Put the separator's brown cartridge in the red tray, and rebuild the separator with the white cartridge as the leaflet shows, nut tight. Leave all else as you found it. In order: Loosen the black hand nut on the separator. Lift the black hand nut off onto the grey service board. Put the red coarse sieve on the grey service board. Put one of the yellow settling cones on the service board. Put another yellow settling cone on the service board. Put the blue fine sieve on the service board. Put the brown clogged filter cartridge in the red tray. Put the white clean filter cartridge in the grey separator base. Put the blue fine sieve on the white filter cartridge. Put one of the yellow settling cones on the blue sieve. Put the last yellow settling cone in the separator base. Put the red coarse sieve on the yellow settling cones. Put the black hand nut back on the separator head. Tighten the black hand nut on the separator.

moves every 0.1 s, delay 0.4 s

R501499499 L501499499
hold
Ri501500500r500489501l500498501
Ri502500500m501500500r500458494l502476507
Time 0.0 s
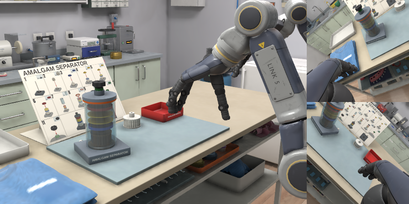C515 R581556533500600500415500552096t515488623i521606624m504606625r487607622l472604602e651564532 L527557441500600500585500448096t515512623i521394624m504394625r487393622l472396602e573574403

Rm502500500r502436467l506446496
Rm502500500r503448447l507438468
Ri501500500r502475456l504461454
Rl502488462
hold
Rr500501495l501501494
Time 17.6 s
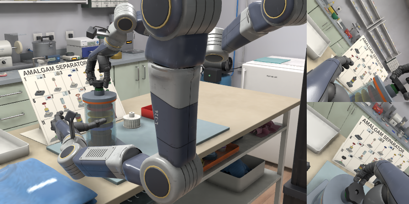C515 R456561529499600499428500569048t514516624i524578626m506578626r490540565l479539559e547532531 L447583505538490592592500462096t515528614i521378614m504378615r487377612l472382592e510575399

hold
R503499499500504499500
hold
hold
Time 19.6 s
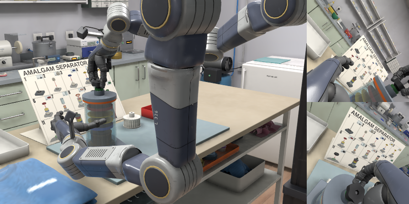C515 R456561529500600500442500582035t517521624i524571626m506571625r490540563l479539557e547532531 L447583505538490592592500462096t515528614i521378614m504378615r487377612l472382592e510575399

R502499500499454500500
R502499500499453500500r500501498l500501498
R502499500499452500500
R502499500500455500500e465477490
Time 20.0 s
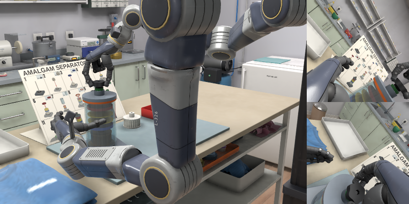C515 R456561529500600500402500518034t516522624i524571626m506571625r490540560l479540555e557531537 L447583505538490592592500462096t515528614i521378614m504378615r487377612l472382592e510575399

R502499500500458500500r500501499l500501499
R502498500500465499500
R502498499499480499500
Rr499501499
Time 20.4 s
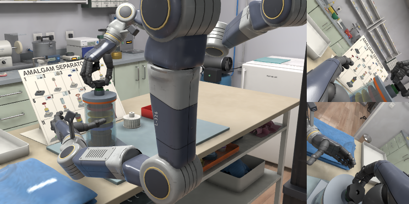C515 R456561529500600500418500442034t515522624i524571626m506571625r490541557l478541552e550527535 L447583505538490592592500462096t515528614i521378614m504378615r487377612l472382592e510575399

Rt500510498i498492498m501494498
Rt500509498m501495498
Rt500506499i499495499m500496499
R502498500500502500500t500502500i500498500m500499500
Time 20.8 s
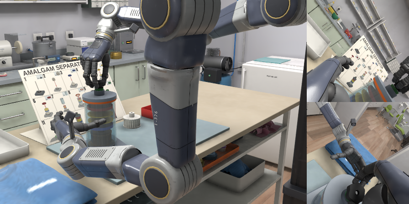C515 R456561529500600500455500411034t515522624i524571626m506571625r490542556l478542551e537518529 L447583505538490592592500462096t515528614i521378614m504378615r487377612l472382592e510575399

R502498500500509500500t500499500i501501500m499501500
R502499500501523500500t500498500i500502500m500502500
R502499500501536500500t500497500i500503500m500503500e535520517
R502499500500542500500t500495500i500506500m500505500r500499501l500500501
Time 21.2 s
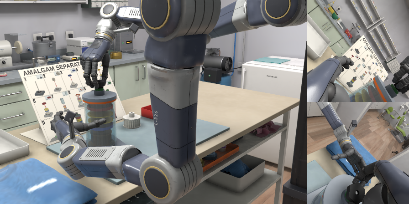C515 R456561529500600500455500411035t515521624i524571626m506571625r490542556l478542551e536517529 L447583505538490592592500462096t515528614i521378614m504378615r487377612l472382592e510575399

R502500499499545500500t500497500i499506499m500505499r501499504l501498503
R501500498499547501500l501498505
R500499497500547501500i499500500m501501500r500499506l500499503
R500499497500547500500i500499500l500500502
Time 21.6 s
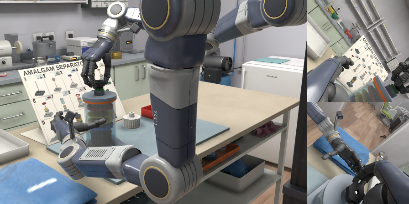C515 R456561529501600501429501429040t515519624i524574626m506574626r490542556l478542551e546523534 L447583505538490592592500462096t515528614i521378614m504378615r487377612l472382592e510575399

R501499498500547500500r500500504l500500502
R500499499500548500500i500499500r500500502
R500499499500550500500r500500502
R500500499500553499500r500500502l500500502
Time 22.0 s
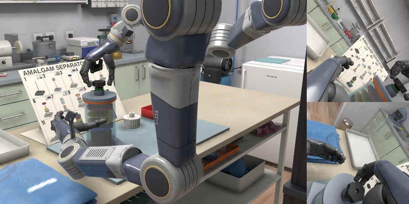C515 R456561529500600500400500490048t515516624i524579625m506579625r490541560l478540555e557529537 L447583505538490592592500462096t515528614i521378614m504378615r487377612l472382592e510575399

R501500499500556499500r500500502
R501499499501556499500e454488473
R501499499501556499500l501500501
R501499499500556499500
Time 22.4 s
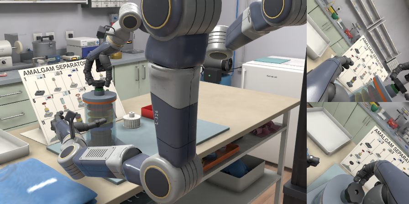C515 R456561529499600499419500558047t515516624i524578625m507578625r490541564l478540557e552530534 L447583505538490592592500462096t515528614i521378614m504378615r487377612l472382592e510575399

R502500497500544499500
R503500497500521499500
R503499499500506499500l500499500
hold
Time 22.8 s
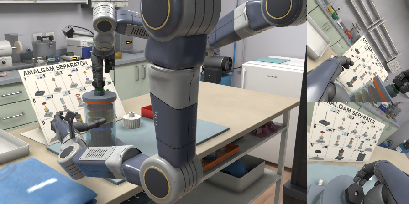C515 R456561529499600500489500599047t515516624i524578625m507578625r490541566l478540559e534527523 L447583505538490592592500462096t515528614i521378614m504378615r487377612l472382592e510575399

hold
R501500499500499500500t500505500i500495500m500495500
R501500499500498500500
R501500500500498500500i500495500m500495500
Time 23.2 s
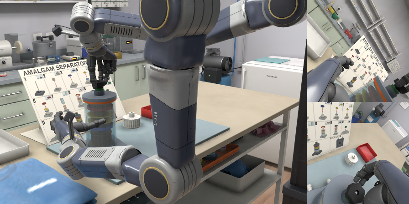C515 R456561529500600500529500596047t515516624i524578625m507578625r490541566l479539559e525524515 L446583505538490592592500462096t515528614i521378614m504378615r487377612l472382592e510575399

R501499500500498500500t500499500i500495500m500495500
Ri500495500m500495500
R502500500500495500500t501500500i500499500m500499500
R501500499500476500500t501508499i500498499m500498499r500500499e518505519
